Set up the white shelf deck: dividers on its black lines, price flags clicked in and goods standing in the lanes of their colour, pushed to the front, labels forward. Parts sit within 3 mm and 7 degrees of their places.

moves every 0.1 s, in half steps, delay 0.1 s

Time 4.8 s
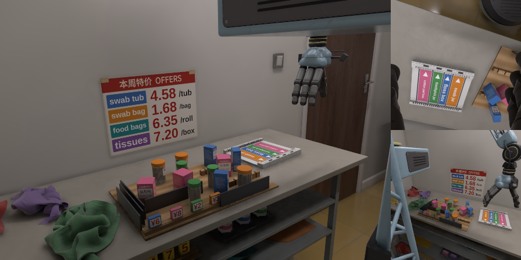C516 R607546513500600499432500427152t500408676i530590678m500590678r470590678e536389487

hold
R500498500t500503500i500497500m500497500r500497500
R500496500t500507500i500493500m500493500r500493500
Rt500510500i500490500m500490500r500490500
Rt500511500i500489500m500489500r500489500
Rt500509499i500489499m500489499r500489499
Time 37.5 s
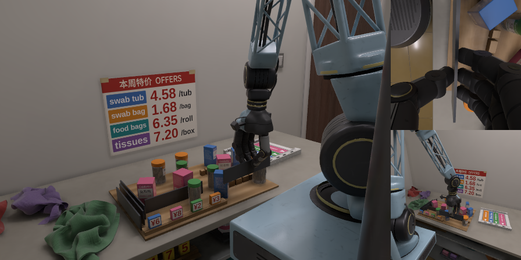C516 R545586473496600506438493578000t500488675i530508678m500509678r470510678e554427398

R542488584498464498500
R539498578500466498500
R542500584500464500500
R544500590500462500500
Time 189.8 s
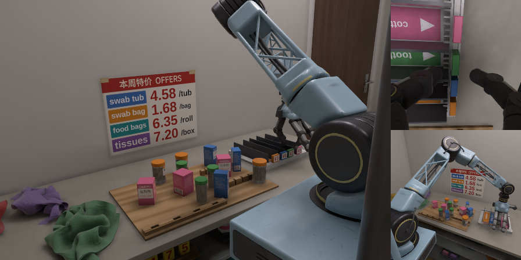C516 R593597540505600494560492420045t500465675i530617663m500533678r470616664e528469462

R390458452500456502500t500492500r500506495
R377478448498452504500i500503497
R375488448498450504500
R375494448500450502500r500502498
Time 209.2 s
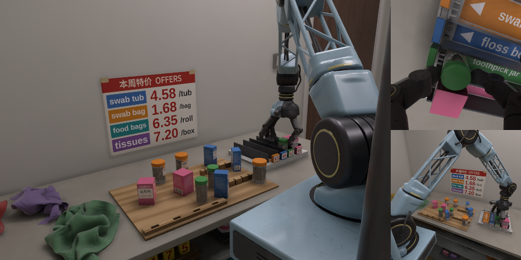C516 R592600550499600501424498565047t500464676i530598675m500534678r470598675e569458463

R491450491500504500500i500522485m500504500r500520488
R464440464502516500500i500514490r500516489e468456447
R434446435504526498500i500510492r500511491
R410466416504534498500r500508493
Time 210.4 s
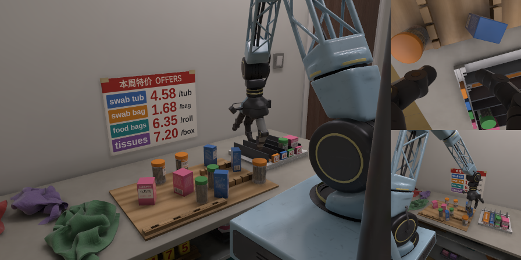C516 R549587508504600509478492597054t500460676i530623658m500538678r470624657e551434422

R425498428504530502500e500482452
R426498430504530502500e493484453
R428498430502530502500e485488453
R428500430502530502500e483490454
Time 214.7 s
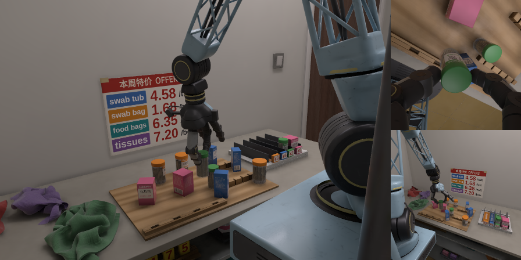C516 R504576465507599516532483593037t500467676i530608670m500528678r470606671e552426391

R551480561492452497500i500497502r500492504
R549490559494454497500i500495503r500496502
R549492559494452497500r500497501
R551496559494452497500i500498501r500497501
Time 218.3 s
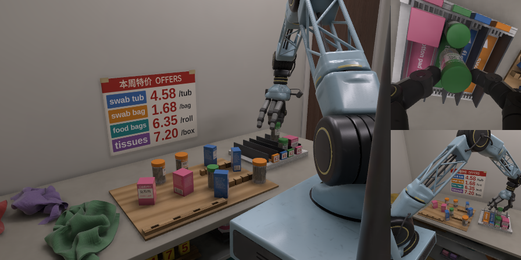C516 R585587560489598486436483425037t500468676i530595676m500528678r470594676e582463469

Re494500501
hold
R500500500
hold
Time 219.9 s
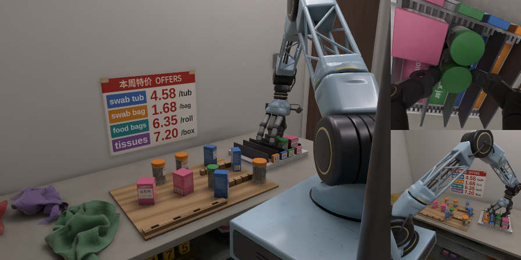C516 R586601559488598487436482425037t500468676i530595676m500528678r470594676e583468473

hold
Rt500507498m500490497
R502500500t500502499m500497499
Rt500499500m500501500
hold
Rt500499500
Rt500499500m500501500
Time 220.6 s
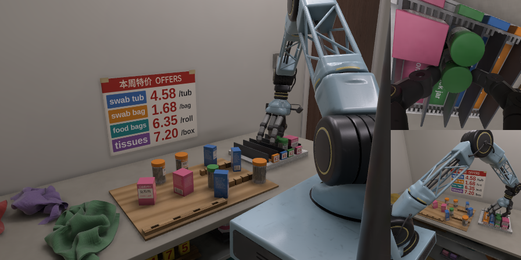C516 R586601559488598487436482425041t500466676i530595676m500530678r470594676e583468473

Rt500496500i500502499m500503500r500502499
R500496500t500492500i500511495m500508500r500511494
R500474500t500490500i500520489m500511500r500517491
R500444498t500491500i500520488m500510500r500522487
R497408492t500495500i500516489m500506500r500518489e488460465
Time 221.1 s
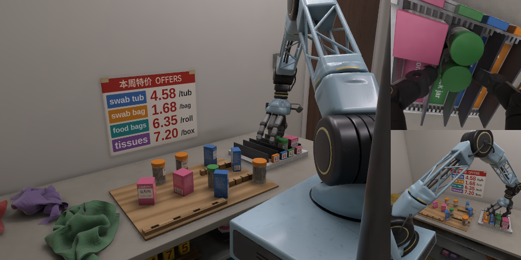C516 R586598559488598487436482426056t500459676i530609669m500538678r470606670e583466471

R490394479500498498500i500511491r500514490
R469420443502498498500i500508493
R451460405504498496500r500504496
R442490384506498495500
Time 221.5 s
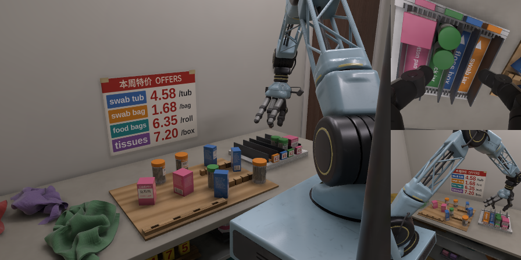C516 R582580551489599488436484425063t500456676i530622659m500542678r470623659e578452457

R440502378506496495500r500502498
R439508376504496496500r500505496
R440508376504496496500i500501500r500505496
R439508376503498494500r500503497
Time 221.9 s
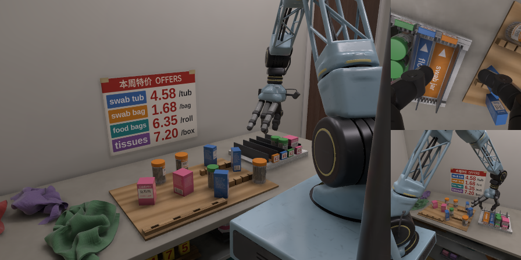C516 R569581525493600493437490423063t500456676i530624657m500542678r470623658e573439437

R440508378503498494500
R443514386504498496500
R450520395504496498500r500503497
R463526426502498498500
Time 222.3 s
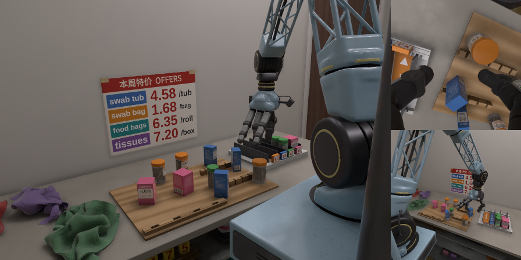C516 R557584500498600497438496421063t500456676i530625657m500542678r470622660e569431420

R479530458
R492522485
hold
R500500500
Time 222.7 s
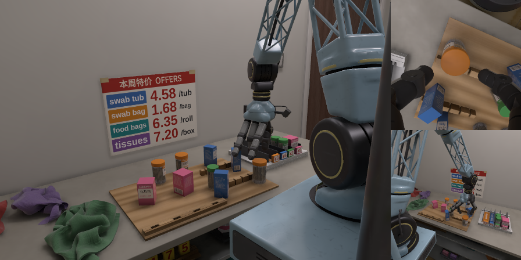C516 R553588492499600498439497421063t500456676i530625657m500542678r470622659e567431420

hold
hold
hold
R500526500500498500500
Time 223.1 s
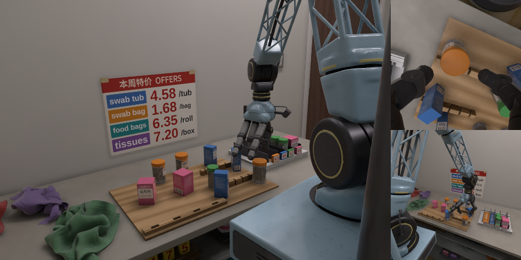C516 R553588492498600497439497421063t500456676i530625657m500542678r470622659e567431420

R500550500
R502556500e483518542
R502544498502500500500e484514534
R498524498e492508519
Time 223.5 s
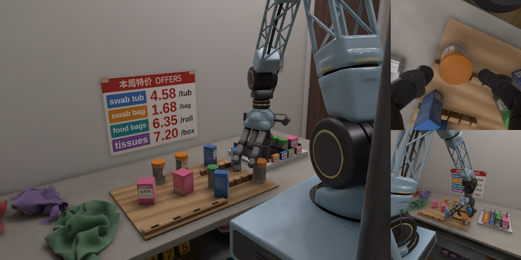C516 R554598492498600497440497420063t500456676i530625657m500542678r470622659e565434428

R500508500e499504506
Re502500498
hold
Rt500502500m500498500r500502498
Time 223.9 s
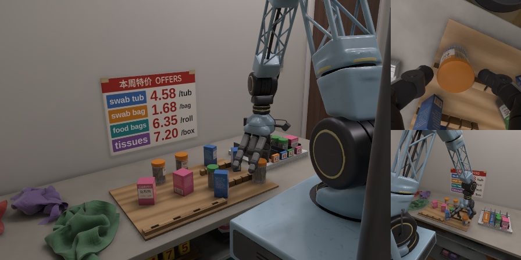C516 R553600491499600498440497420063t500456676i530625657m500542678r470622659e565435429

Rt500505500m500495500
Rt500508500m500491500
Rt500505500m500495500r500503497
Rt500505500m500495500
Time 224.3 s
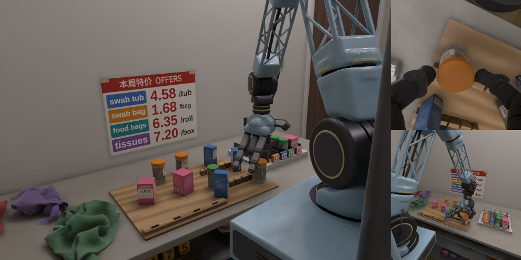C516 R553600492499600498440497420051t500461676i530625657m500536678r470621660e565435429

Rt500505500m500496500
Rt500503500i500499501m500495499r500503497
Rt500505499i500496504m500490498r500500499
R500496500t500508498i500493506m500486496r500496503
R500474502500502500500i500491507r500493505
R503446510500508500500t500509498i500490508m500486497r500494505
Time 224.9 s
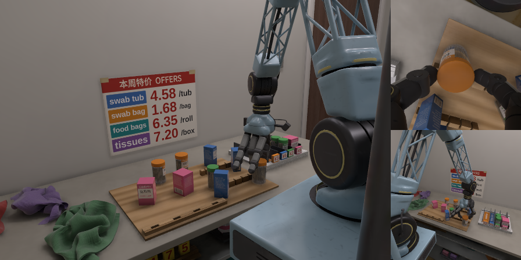C516 R553599492499600498439497420047t500463676i530619662m500534678r470615665e565434427

R514428539500532498500i500493505r500496503
R526428569500558498500i500496502
R535448597500578500500i500498501r500499501
R538468606500588500500i500496503r500498501
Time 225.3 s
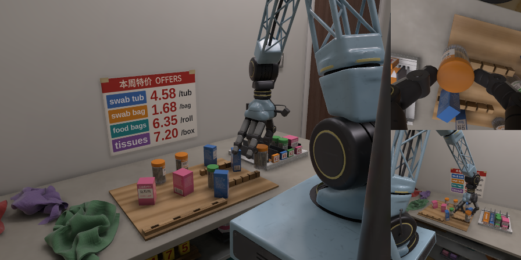C516 R557585502499600499419498442047t500463676i530609670m500534678r470610669e565433424

R541486612500592500500i500493504
R541496612500592500500i500494503
R540502606502586500500i500499500
R535504595502578500500i500498501
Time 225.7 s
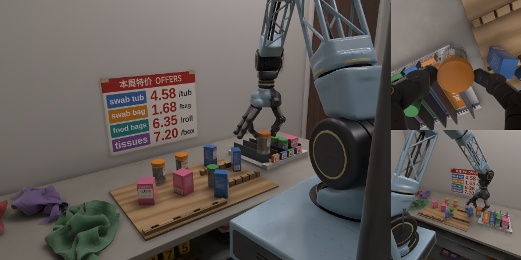C516 R566582526498600499400498506047t500463676i530602673m500534678r470603673e562440439

R524510570502558500500i500495502
R515514547502536500500
R508510521502518502500
Ri500496502
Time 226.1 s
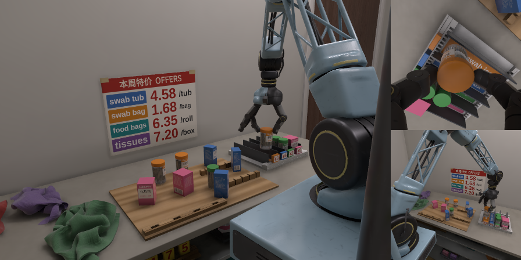C516 R570584539498600500410498543047t500463676i530598675m500534678r470603673e560446447

R500500498502500500500
hold
hold
R502508496502498498500
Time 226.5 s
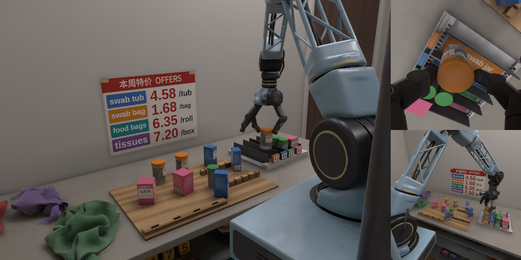C516 R570584539498600501410498543047t500463676i530595676m500534678r470603673e560446447

R503516494
R502522496e491506507
R502526498
R500538500
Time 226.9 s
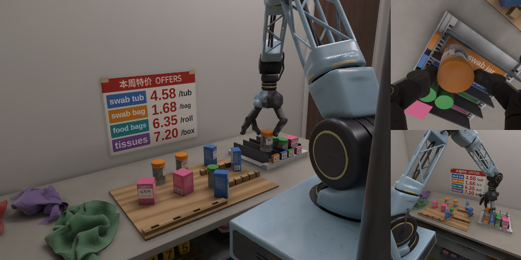C516 R571588539499600501410498543047t500463676i530595676m500534678r470603673e558447448

R500548498
R502550498
R504538496
R504520496
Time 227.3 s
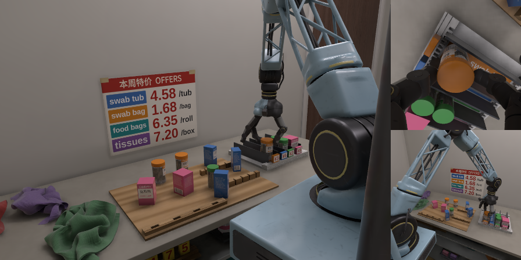C516 R571598538499600501410498543047t500463676i530595676m500534678r470603673e558450453

R500506498
hold
hold
Rt500507499m500490498r500504498
R500502500t500502499m500496499r500501499
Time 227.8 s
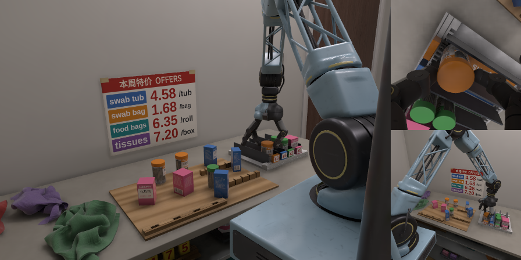C516 R571599538499600502410498543047t500464676i530595677m500534678r470603673e558450454

Rt500499500m500501500r500499500
Rr500499501
Rt500499500m500501500
Rt500499500
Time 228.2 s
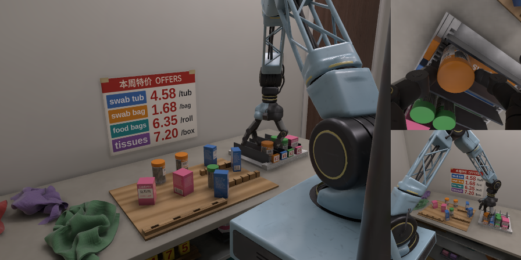C516 R571599538499600502410498543050t500462676i530595677m500535678r470603673e559451454

Rt500497500i500504498m500503500r500502499
R498496500t500494500i500512493m500505500r500508495
R498478500t500495500i500517491r500514490
R494456499t500497500i500516490m500503500r500511492
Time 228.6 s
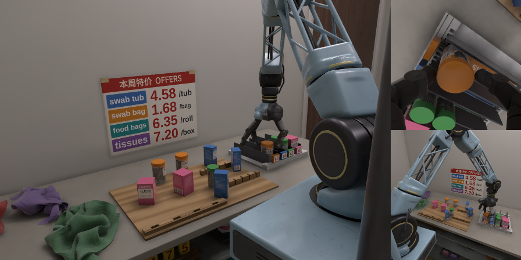C516 R571598538499600501410498543058t500458676i530604671m500539678r470610669e559450453

R467438496500502500500i500516489m500501500r500507495
R435434493500506500500i500513490r500510492
R403450493500508500500i500511492
R386472491498508500500i500506495r500508493
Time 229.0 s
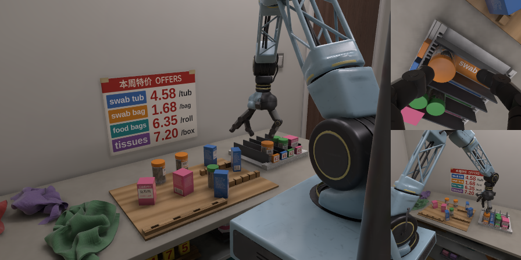C516 R559585537499600502411498546059t500457676i530622659m500540678r470620661e554445444

R378490490498508500500
R376498490498508502500i500501499r500503497e444506486
R376502488500508502500i500504496r500503497
R378506490500508502500r500504496
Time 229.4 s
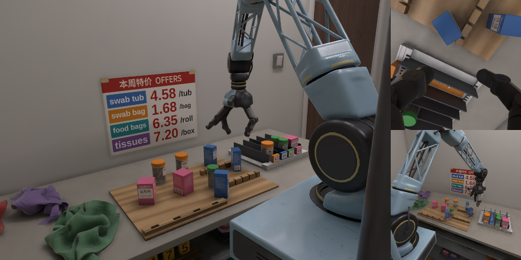C516 R533584535498600501414498551059t500457676i530622660m500540678r470622660e542446441

R390506492500508500500
R407510493500506500500
R431514494500504502500
R457514495
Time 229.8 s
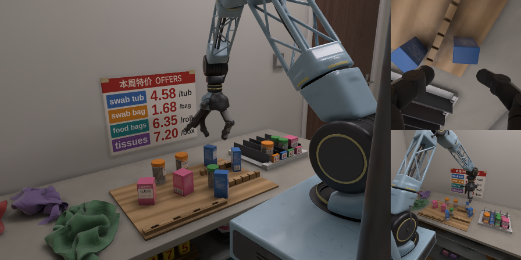C516 R513586533499600501417498555059t500457676i530622659m500540678r470622660e533449441

R482508498500502502500
R494504501
hold
hold
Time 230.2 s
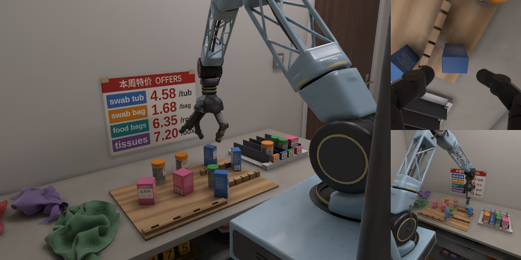C516 R510588533498600501417498556059t500457676i530622659m500540678r470622660e532450441

R502526500
R504550502498500500500
R502556502
R502542502
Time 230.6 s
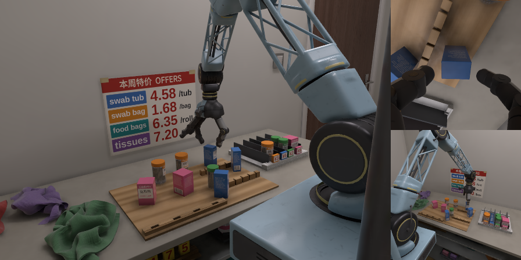C516 R511596533498600500417498556059t500457676i530622659m500540678r470622660e531453445

R502524500
hold
R500500500
hold
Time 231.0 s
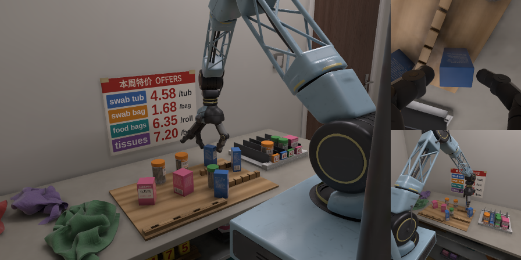C516 R511599533498600500417498556059t500457676i530622659m500540678r470622660e530454447

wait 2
Rt500503500i500503497m500497500r500503497
Rt500507500m500493500
Rt500510500m500490500
Rt500501500i500503497m500498500
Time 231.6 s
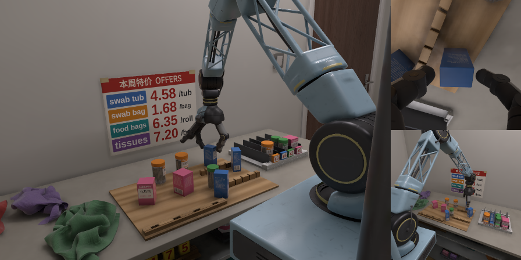C516 R511599533498600501417498556052t500461676i530621660m500536678r470621660e530454447

Rt500504500i500502498m500494499r500502498
Rt500508498i500498501m500489497r500498501
Rt500510498i500494504m500485496r500494504
Ri500493505m500488497r500493505
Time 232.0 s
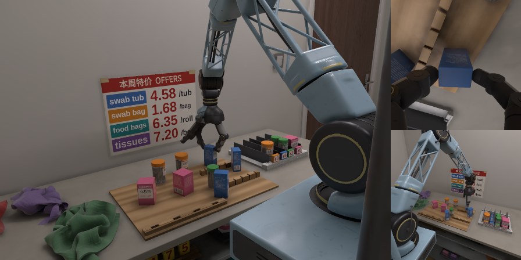C516 R511599533498600501417498556042t500465676i530618663m500530677r470617663e530454447

R500488500t500509498i500495504m500488497r500495504
R502464500i500498501r500498501
R512434501500502500500
R531410505500506500500i500500499m500488497e522464461
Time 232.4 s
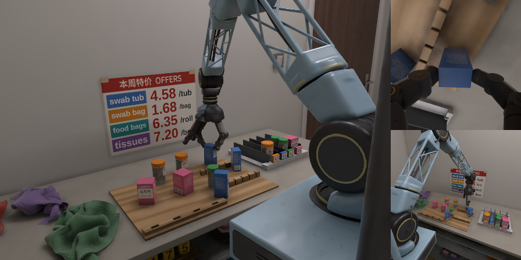C516 R511594533498600501417498556041t500466675i530607671m500530677r470607671e532451443

R558406512500508500500r500502498
R584418515500512500500
R607440520500516500500
R617462523500518500500
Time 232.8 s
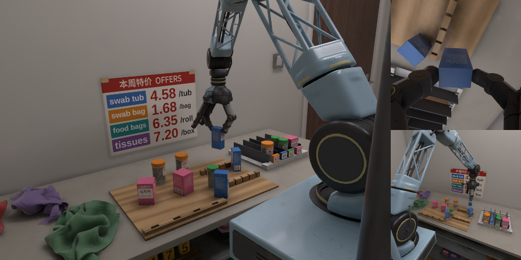C516 R525576536498600501422497562041t500466675i530603674m500530677r470602674e541444438

R621480522498518498500
R625490522498520498500
R627494522500520500500
R625498522500518500500
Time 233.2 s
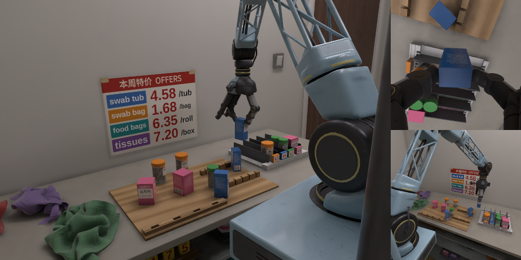C516 R551572540498600501431498573040t500466675i530602674m500530677r470602674e550443441

R619500521500518500500e529510525
R609504520500518500500
R588508516500514498500
R562512511502508498500
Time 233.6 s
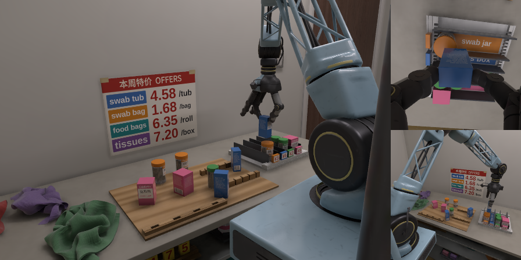C516 R575572545497600501441498581040t500466675i530602674m500530677r470602674e556446446

R531512507502504498500
R512504501
R502500500
R500500500500500500500
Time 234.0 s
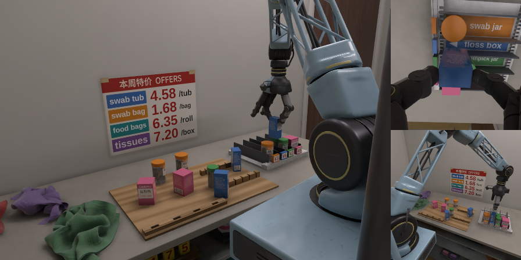C516 R582574546498600502444498583040t500466675i530602674m500530677r470602674e558446448

hold
R498512498
R498534496498500498500
R500550496
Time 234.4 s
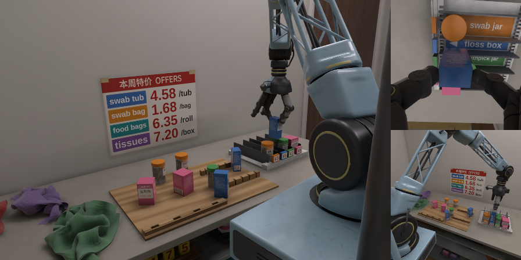C516 R581576546498600501444498583040t500466675i530602674m500530677r470602674e557448449

R500550498498500498500
R502534498
R500516498
hold
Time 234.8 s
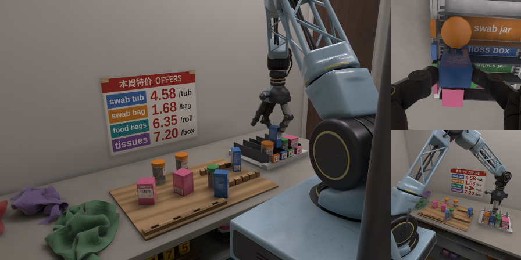C516 R582585545500600500444500583040t500466675i530602674m500530677r470602674e557450453

hold
R502502500
R502506500
R502514500
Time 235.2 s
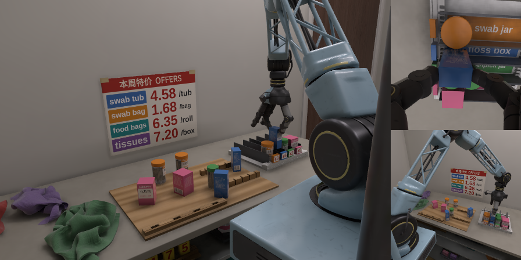C516 R582585545499600500444500583040t500466675i530602674m500530677r470602674e557451453

R500522500
R500538500
R500550500
R502548498
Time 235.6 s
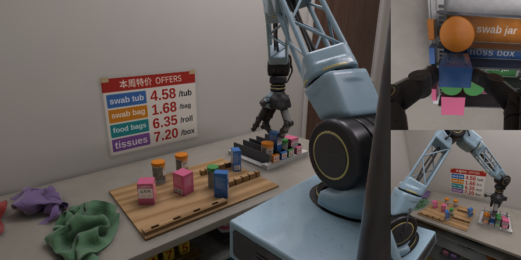C516 R582593545499600500444500583040t500466675i530602674m500530677r470602674e557454457

R504536496
R504520496
hold
hold
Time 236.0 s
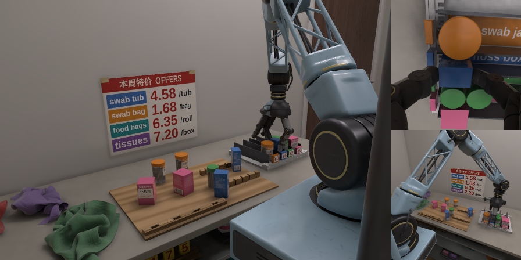C516 R582598545499600500444500583040t500466675i530602674m500530677r470602674e557455459

R498500498t500506499i500505497m500491498r500505497
Rt500502500i500502499m500497500r500502499
Rt500499500i500501500m500501500r500501500
R500502500i500499501
Rt500499500
